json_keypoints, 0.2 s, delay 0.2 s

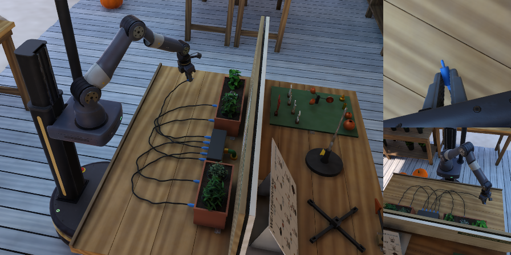R 460 462 69, 18 18 -97, 71 -70 0, 12. Base. Camera 781 -1210 1222, -13 73 -67, 98 20 3
{"arm": {"points": [438.7, 440.6, 184.7, 448.5, 473.4, 68.6, 471.4, 450.7, 68.6]}, "base": [0.0, 0.0, 0.000]}

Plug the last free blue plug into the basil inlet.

{"arm": {"points": [490.5, 432.0, 179.2, 513.4, 454.4, 63.1, 522.8, 436.3, 63.2]}, "base": [0.1, 0.0, 0.000]}
